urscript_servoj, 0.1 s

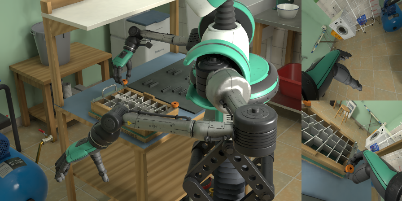R joints 33 50 -12 55 84 -82 -79, 491 -473 905, 0 0 -100, 54 84 0, 23, tips 15 27 124, 24 65 125, 7 64 125, -10 43 56, -22 42 51. L joints 88 119 -89 129 82 -50 13, 336 449 1069, 0 0 -100, -100 0 0, 96, tips 15 12 123, 21 -106 124, 4 -106 125, -13 -107 122, -28 -104 102. Torso joints 350. Base. Camera -84 1411 1833, 21 -86 -47, -98 -22 -3
servoj([0.5802, 0.8686, -0.2049, 0.9591, 1.4741, -1.4231, -1.3826]) # right
rq_move(195) # right
set_thumb([0.015, 0.027, 0.124]) # right
set_index([0.024, 0.065, 0.125]) # right
set_middle([0.007, 0.064, 0.125]) # right
set_ring([-0.010, 0.043, 0.056]) # right
set_little([-0.022, 0.042, 0.051]) # right
servoj([1.5417, 2.0821, -1.5577, 2.2509, 1.4372, -0.8803, 0.2199]) # left
rq_move(0) # left
set_thumb([0.015, 0.012, 0.123]) # left
set_index([0.021, -0.106, 0.124]) # left
set_middle([0.004, -0.106, 0.125]) # left
set_ring([-0.013, -0.107, 0.122]) # left
set_little([-0.028, -0.104, 0.102]) # left
set_torso([0.350])
set_base([0.000, 0.000, 0.0000])

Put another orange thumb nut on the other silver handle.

servoj([0.5785, 0.8652, -0.2052, 0.9528, 1.4733, -1.4187, -1.3892]) # right
rq_move(235) # right
set_thumb([0.016, 0.037, 0.122]) # right
set_index([0.023, 0.059, 0.124]) # right
set_middle([0.006, 0.061, 0.124]) # right
set_ring([-0.011, 0.043, 0.056]) # right
servoj([1.5418, 2.0831, -1.5577, 2.2515, 1.4374, -0.8801, 0.2195]) # left
